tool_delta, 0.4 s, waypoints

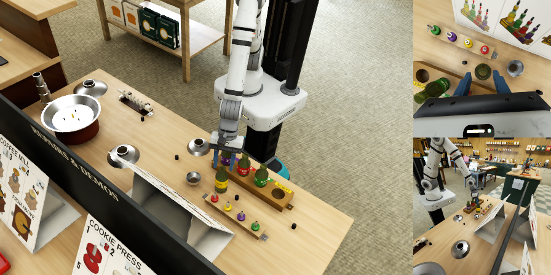R 79 949 783, -7 95 -30, -97 0 22, 46. Camera 1086, 1 72 70, 100 -2 0

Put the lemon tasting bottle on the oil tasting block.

R494500518500500500500
